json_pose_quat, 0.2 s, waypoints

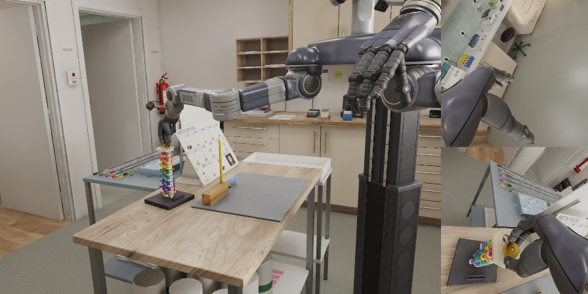R 476 -603 259, 0 0 -100, 11 -99 0, 24, tips 15 27 124, 24 66 125, 6 67 126, -10 42 56, -22 42 51. L 363 379 499, 0 0 -100, -100 0 0, 96, tips 15 12 123, 21 -106 124, 4 -106 125, -13 -107 122, -28 -104 102. Base. Camera 831 805 565, -38 -90 -23, -92 40 -4
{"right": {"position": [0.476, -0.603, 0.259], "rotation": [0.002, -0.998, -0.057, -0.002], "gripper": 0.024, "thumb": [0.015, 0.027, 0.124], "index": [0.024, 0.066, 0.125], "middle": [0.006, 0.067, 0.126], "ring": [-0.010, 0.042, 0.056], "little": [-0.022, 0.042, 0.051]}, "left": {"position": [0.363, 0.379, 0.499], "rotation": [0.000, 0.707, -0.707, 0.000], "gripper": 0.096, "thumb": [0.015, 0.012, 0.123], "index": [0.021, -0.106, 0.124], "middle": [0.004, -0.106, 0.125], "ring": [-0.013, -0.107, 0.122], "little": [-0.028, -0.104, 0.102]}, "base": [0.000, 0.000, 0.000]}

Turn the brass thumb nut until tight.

{"right": {"position": [0.477, -0.603, 0.258], "rotation": [0.003, -0.904, 0.427, 0.000], "gripper": 0.010, "thumb": [0.017, 0.043, 0.119], "index": [0.023, 0.059, 0.123], "middle": [0.006, 0.057, 0.122], "ring": [-0.010, 0.041, 0.057], "little": [-0.021, 0.042, 0.051]}, "left": {"position": [0.363, 0.378, 0.499], "rotation": [0.000, 0.707, -0.707, -0.001]}, "base": [0.000, 0.000, 0.001]}
